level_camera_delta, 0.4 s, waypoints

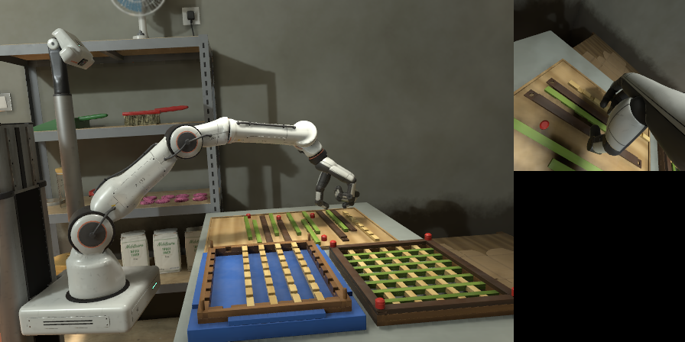R 262 352 1415, -8 100 0, 99 8 12, 29, tips 23 30 159, 24 99 157, 9 62 105, -14 57 94, -30 55 85. Base. Camera 1171, -1 14 99, 100 6 0

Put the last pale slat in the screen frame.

R525501485500502496483t502511495i502488500m500500500r500500500l500500500 B500500500
